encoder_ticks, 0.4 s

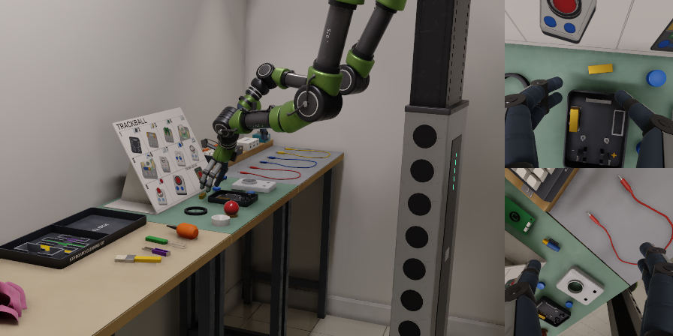R joints 11 18 76 39 -76 109, 624 -258 953, 5 1 -100, -57 -82 -4, 126, tips 0 -75 146, 12 74 147, -12 74 147. L joints -13 5 75 34 -55 88, 560 86 853, 34 12 -93, 12 -99 -8, 69, tips 0 44 146, 12 -42 147, -12 -43 147. Torso joints 790. Base. Camera -529 1839 1379, 46 -86 -22, -88 -48 2
2176,2257,2910,2486,1186,3291,126,0,-75,146,12,74,147,-12,74,147,1901,2110,2902,2432,1417,3052,69,0,44,146,12,-42,147,-12,-43,147,790,0,0,2048

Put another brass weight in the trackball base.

2176,2257,2910,2487,1186,3291,126,0,-75,146,12,74,147,-12,74,147,1856,2122,2833,2403,1606,2979,45,0,31,145,12,-32,146,-12,-33,146,790,0,0,2048
